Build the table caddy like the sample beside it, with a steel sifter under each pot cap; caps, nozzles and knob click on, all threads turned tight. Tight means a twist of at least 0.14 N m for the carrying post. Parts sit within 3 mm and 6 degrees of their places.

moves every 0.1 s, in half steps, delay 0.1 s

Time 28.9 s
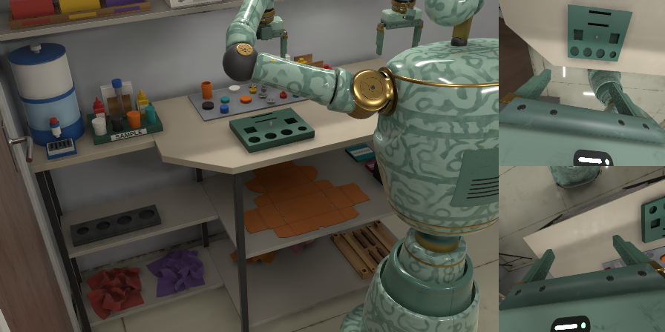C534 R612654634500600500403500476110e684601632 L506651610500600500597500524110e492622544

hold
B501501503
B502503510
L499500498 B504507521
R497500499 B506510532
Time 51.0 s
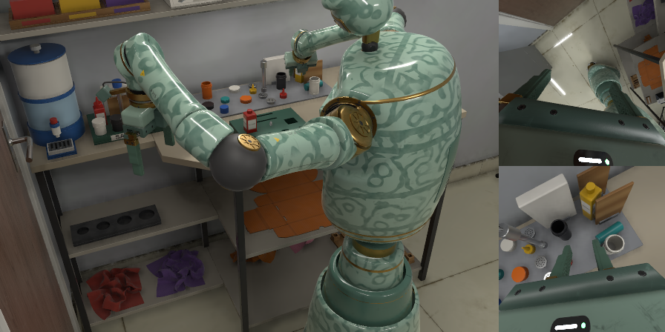C534 R538698699493577564599500511039e613640663 L447645473500600500539500592110e492614422

R503486501497498499500
R507476500493494500500
R515482502485486498500
R523496503478480495500
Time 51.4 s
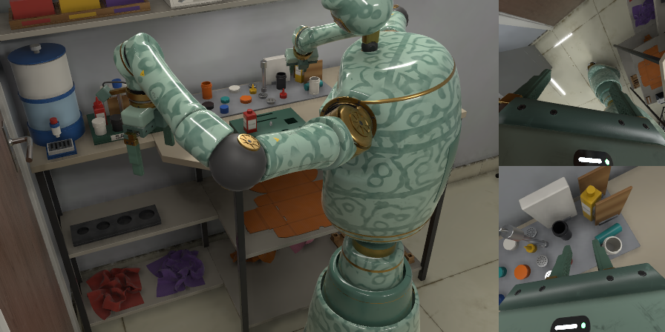C534 R539695699491579561599500514039e615638663 L447645473500600500539500592110e492614422

R525506503474476495500
R527510502474474495516
R528512504475474494500
R530512503474474492500
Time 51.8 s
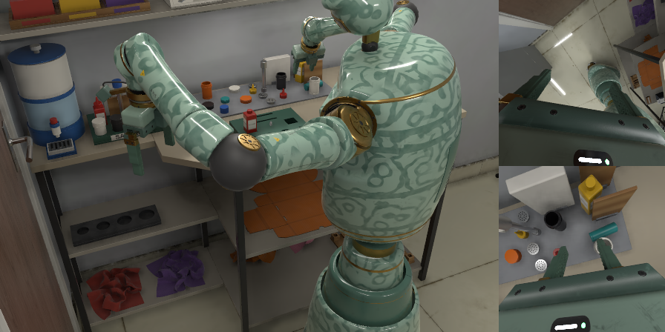C534 R544696700486588544595500532055e621634661 L447645473500600500539500592110e492614422

R530512503475474490500
R530510503475474490500
R530510503477474489500
R527510502479476489500
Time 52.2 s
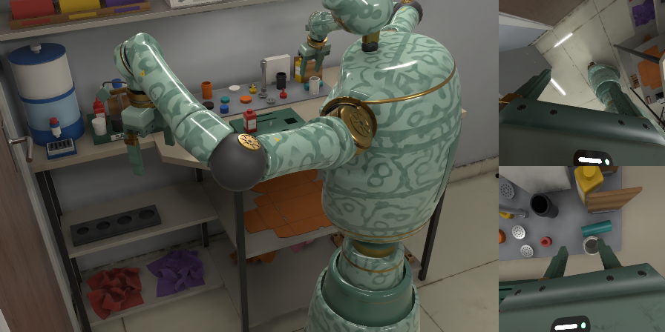C534 R550698701486596525587500549055e624633659 L447645473500600500539500592110e492614422

R522514501483482492500
R515518502489488493500
R508514502
R503506501499498498500
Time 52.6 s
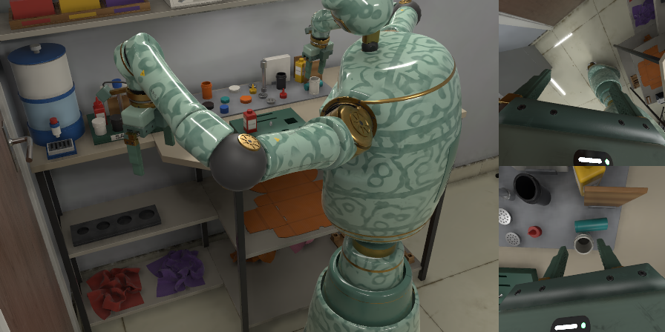C534 R554702702489598514581501559055e623633660 L447645473500600500539500592110e492614422

R502500499
R502498499
hold
hold
R500498500
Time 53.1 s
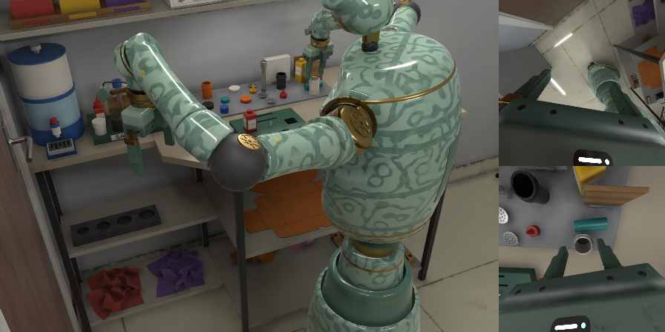C534 R554702702489598514581500559055e623634660 L447645473500600500539500592110e492614422

hold
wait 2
R503516501
R503534501
R503540501
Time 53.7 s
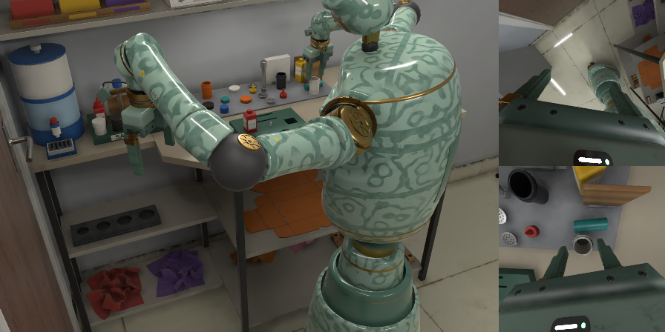C534 R554704702489598514580500559055e623634660 L447645473500600500539500592110e492614422

R500536500
R500524500
hold
hold
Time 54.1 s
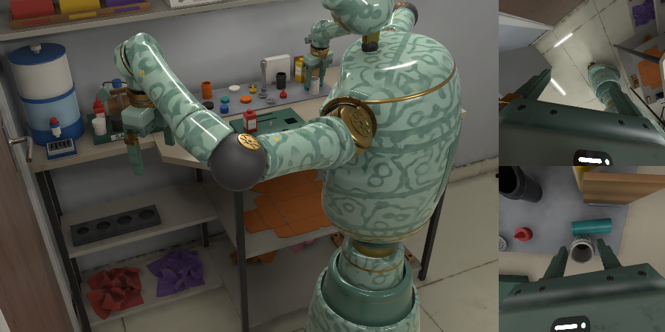C534 R554711702489598514580500559055e621635661 L447645473500600500539500592110e492614422

hold
R502500499500500500485
hold
hold
hold
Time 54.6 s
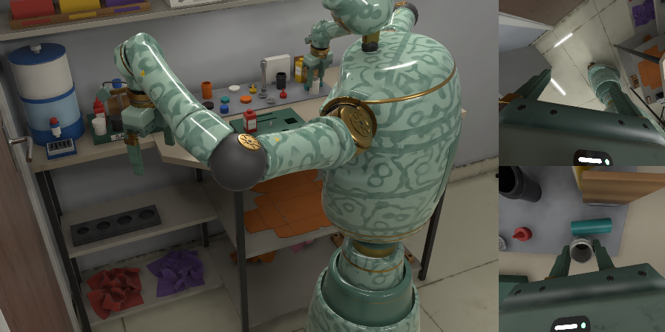C534 R555711702489598514580500559042e621635661 L447645473500600500539500592110e492614422

R500488500
R500470500
R496452486
R488442458
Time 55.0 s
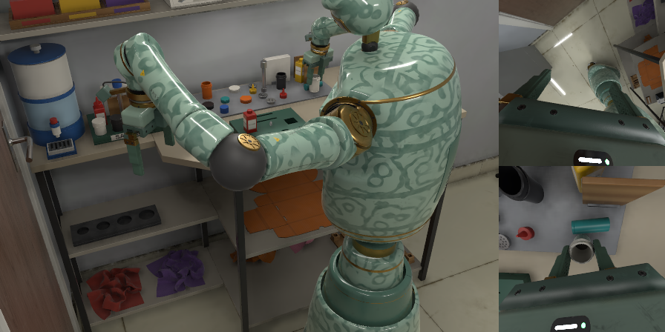C534 R555707702490598514581500559042e622634660 L447645473500600500539500592110e492614422

R483450431e516492492
R477472409e513500494
R474492396
R473498395
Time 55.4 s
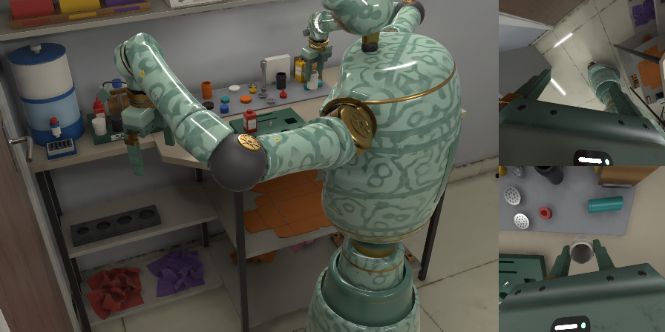C534 R551699687489598514581500559042e626633659 L447645473500600500539500592110e492615422

R472500393499500498500
R468498395
R462498396500500500500
R454498399
